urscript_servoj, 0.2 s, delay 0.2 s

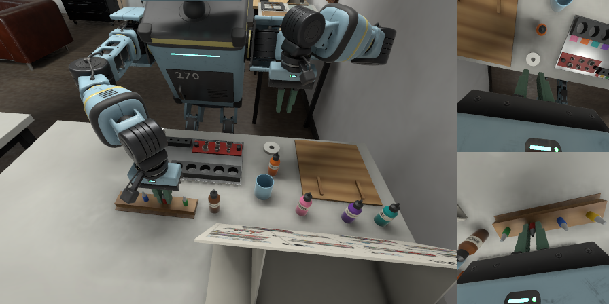R joints 120 1 -92 51 -88 88 -130, 621 -8 40, 0 1 -100, 0 -100 -1, 12. L joints 141 66 -85 125 -68 105 -118, 381 297 191, 0 0 -100, -1 -100 0, 18. Torso joints 379. Base. Camera 925 183 543, -70 -5 -71, -10 100 2
servoj([2.0909, 0.0168, -1.6065, 0.8973, -1.5300, 1.5431, -2.2611]) # right
rq_move(227) # right
servoj([2.4530, 1.1546, -1.4866, 2.1851, -1.1948, 1.8268, -2.0619]) # left
rq_move(213) # left
set_torso([0.379])
set_base([0.000, 0.000, 0.0000])

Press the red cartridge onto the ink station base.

servoj([2.1140, 0.0212, -1.5963, 0.9071, -1.5189, 1.5654, -2.2552]) # right
rq_move(254) # right
servoj([2.4533, 1.1552, -1.4863, 2.1861, -1.1943, 1.8269, -2.0614]) # left
